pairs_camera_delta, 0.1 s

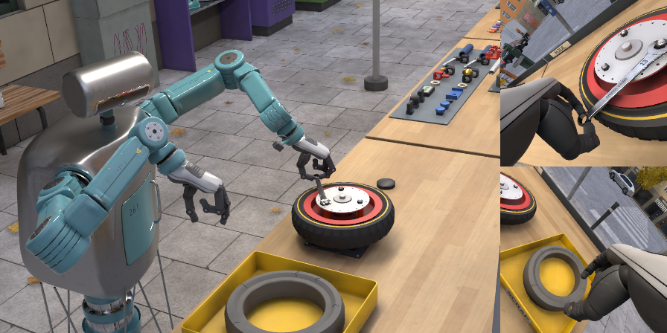R -89 110 1496, 8 89 44, 96 5 -27, 32, tips 16 15 124, 15 79 126, 6 44 74. L 189 38 1960, 8 90 43, -100 7 2, 6, tips 20 -30 108, 19 -59 107, 6 -45 63. Base. Camera 1020, -8 -90 -44

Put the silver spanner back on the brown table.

R: grip=-1 thumb thumb_x=+0 thumb_y=+0 thumb_z=+0 middle middle_x=+0 middle_y=+0 middle_z=-1 | L: position x=-4 y=-4 z=+7 rotation rx=+0.0 ry=+0.0 rz=+0.1 grip=-6 thumb thumb_x=+0 thumb_y=-4 thumb_z=-2 index index_x=+1 index_y=+5 index_z=-2 middle middle_x=+0 middle_y=+0 middle_z=+0 | base forward=+0 left=+0 turn_left=+0.0
